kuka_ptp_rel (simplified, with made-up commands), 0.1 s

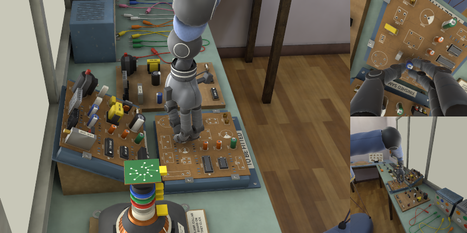R joints 103 10 -111 97 -70 10 46, 728 88 829, 0 0 -100, -65 76 0, 6, tips 0 -16 177, 15 17 179, -15 9 177. Torso joints 604. Base. Camera 623 946 1591, 11 -76 -64, -99 -16 3

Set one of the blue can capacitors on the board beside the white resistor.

PTP_REL {A1 -0.08, A2 -0.01, A3 -0.05, A4 -0.02, A5 0.04, A6 -0.09, A7 -0.02}
GRIP(6.4)
SET_thumb({thumb_x 0.0, thumb_y -3.1, thumb_z 1.0})
SET_index({index_x 0.0, index_y 4.0, index_z 1.0})
